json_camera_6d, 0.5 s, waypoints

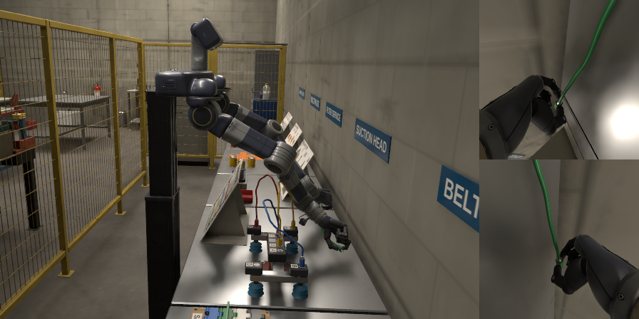R 382 345 1523, 11 79 -60, 97 6 25, 3, tips 18 34 107, 18 59 107, 7 44 64, -10 41 57, -22 41 52. L 398 230 1988, -3 43 90, -99 -13 3, 2, tips 17 -34 106, 23 -58 108, 7 -44 63, -10 -41 56, -22 -41 51. Base. Camera 1569, 2 -97 -23
{"right": {"position": [0.382, 0.345, 1.523], "rotation": [-0.233, 0.608, 0.759, 0.966, 0.058, 0.250], "gripper": 0.003, "thumb": [0.018, 0.034, 0.107], "index": [0.018, 0.059, 0.107], "middle": [0.007, 0.044, 0.064], "ring": [-0.010, 0.041, 0.057], "little": [-0.022, 0.041, 0.052]}, "left": {"position": [0.398, 0.230, 1.988], "rotation": [-0.126, 0.896, -0.425, -0.992, -0.126, 0.028], "gripper": 0.002, "thumb": [0.017, -0.034, 0.106], "index": [0.023, -0.058, 0.108], "middle": [0.007, -0.044, 0.063], "ring": [-0.010, -0.041, 0.056], "little": [-0.022, -0.041, 0.051]}, "base": [0.000, 0.000, 0.000]}

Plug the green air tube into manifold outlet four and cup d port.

{"right": {"position": [0.382, 0.343, 1.523], "rotation": [-0.234, 0.608, 0.759, 0.967, 0.061, 0.249], "gripper": 0.000, "thumb": [0.018, 0.043, 0.101], "index": [0.020, 0.051, 0.103], "middle": [0.007, 0.045, 0.062], "ring": [-0.010, 0.042, 0.056], "little": [-0.021, 0.041, 0.052]}, "left": {"position": [0.399, 0.228, 1.988], "rotation": [-0.126, 0.897, -0.424, -0.992, -0.128, 0.025], "gripper": 0.000, "thumb": [0.018, -0.044, 0.100], "index": [0.020, -0.048, 0.102], "middle": [0.007, -0.045, 0.062], "ring": [-0.010, -0.043, 0.055], "little": [-0.022, -0.041, 0.051]}, "base": [0.000, 0.000, 0.000]}
